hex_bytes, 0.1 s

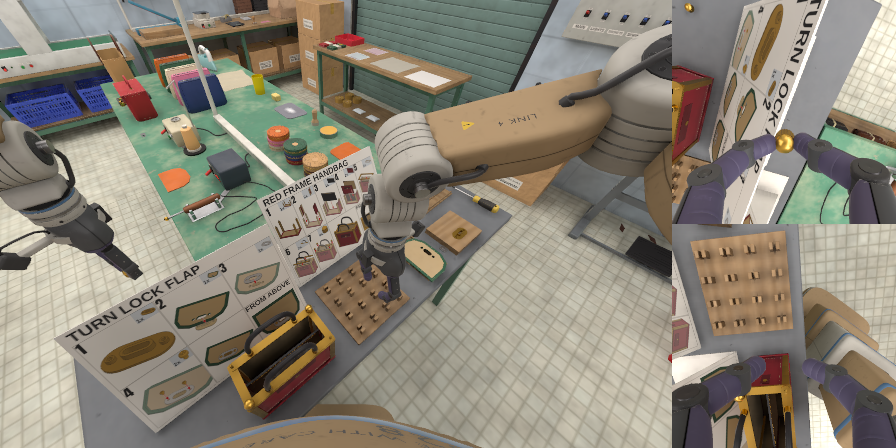R 80 465 254, 0 100 0, 52 0 -85, 30, tips 0 -24 146, 0 23 147. L -375 399 247, -1 100 1, -88 -2 47, 12, tips 0 15 145, 0 -13 146. Base. Head 0 48. Camera 730, 0 74 67, 100 0 0

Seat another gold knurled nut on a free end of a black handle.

7F880E8017FD8017AAC348008008008008008007876F782680D80581EFFF800800800800800800800800800800800
